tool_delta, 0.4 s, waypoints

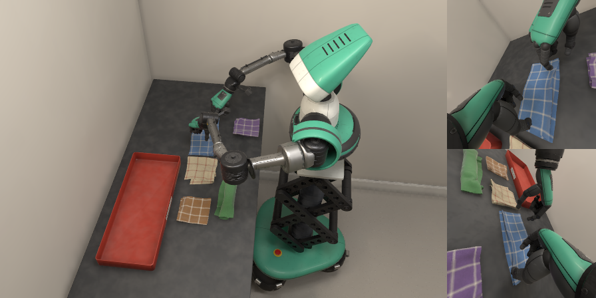R -17 1296 1410, -5 100 6, -74 0 -67, 27, tips 15 17 124, 15 76 125, 6 44 75, -10 40 66, -22 39 60. L -99 1294 1279, 4 100 1, 56 -2 -83, 27, tips 15 -18 124, 15 -76 126, 7 -44 75, -10 -40 66, -21 -40 59. Base. Camera 2229, 0 74 68, 100 0 0

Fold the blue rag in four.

R509538509491484453501t500499500i500500500m500500500r500500500l500500500 L506446509500492548501t500501500i500499500m500500500r500500500l500500499 B500500500
